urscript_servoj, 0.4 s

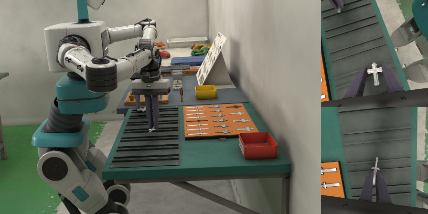R joints 72 68 -74 136 84 -94 -5, 317 -253 848, 0 0 -100, -95 31 0, 8. L joints 95 33 -102 130 -89 59 -9, 282 6 851, -9 -35 -93, -97 25 0, 43. Torso joints 300. Base. Camera 316 -1655 1291, 2 97 -26, 100 -4 -6
servoj([1.2574, 1.1805, -1.2999, 2.3669, 1.4734, -1.6393, -0.0900]) # right
rq_move(238) # right
servoj([1.6608, 0.5684, -1.7786, 2.2626, -1.5558, 1.0357, -0.1487]) # left
rq_move(170) # left
set_torso([0.300])
set_base([0.000, 0.000, 0.0000])

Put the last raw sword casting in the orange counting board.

servoj([1.3329, 0.9729, -1.3391, 2.1907, 1.4772, -1.6740, -0.6090]) # right
rq_move(255) # right
servoj([1.6905, 0.5688, -1.7863, 2.0234, -1.6069, 1.0266, 0.1746]) # left
rq_move(189) # left
set_base([0.000, 0.000, -0.0004])
